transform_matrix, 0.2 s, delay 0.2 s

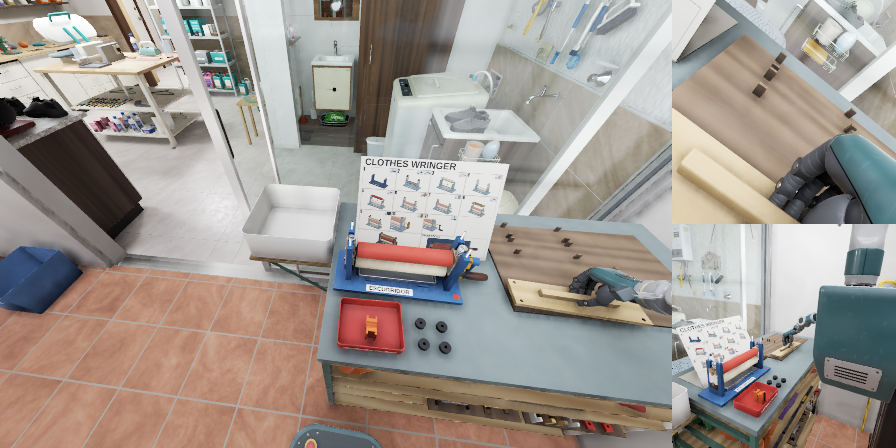R 510 -582 53, 3 1 -100, 100 -1 3, 13, tips 16 32 124, 22 60 125, 4 60 125, -12 59 122, -28 57 109. Base. Camera 133 4 628, 69 10 -72, 14 -99 -1
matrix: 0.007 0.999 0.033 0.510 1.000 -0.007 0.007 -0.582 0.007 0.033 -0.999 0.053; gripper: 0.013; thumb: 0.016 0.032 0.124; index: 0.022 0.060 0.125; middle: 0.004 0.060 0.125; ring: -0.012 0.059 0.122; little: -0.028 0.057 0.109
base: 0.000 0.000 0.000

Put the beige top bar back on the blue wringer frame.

matrix: -0.001 0.999 0.035 0.511 1.000 0.001 0.007 -0.554 0.007 0.035 -0.999 0.130; gripper: 0.001; thumb: 0.016 0.048 0.119; index: 0.021 0.051 0.122; middle: 0.004 0.057 0.123; ring: -0.012 0.056 0.121; little: -0.028 0.058 0.109
